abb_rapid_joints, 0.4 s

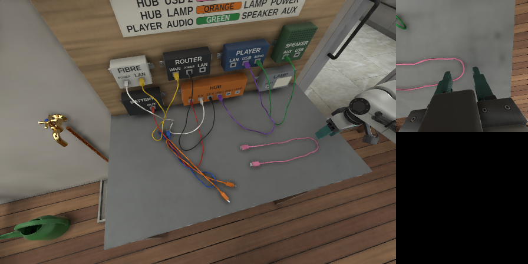R joints 92 64 -97 96 63 -80 6, 717 -395 70, 11 0 -99, 1 -100 0, 45. Torso joints 495. Base. Head -14 57. Camera 510 178 603, 53 -13 -84, -24 -97 0
MoveAbsJ [91.8,64.3,-97.0,95.6,63.1,-80.0,6.0], vmax, fine, tool0;
g_MoveTo 44.7;
Set_torso [495.1];
Set_base [0.0,0.0,0.0];
Set_head [-14.0,57.0];

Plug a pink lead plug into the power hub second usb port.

MoveAbsJ [91.8,64.6,-96.5,97.5,63.4,-81.4,7.3], vmax, fine, tool0;
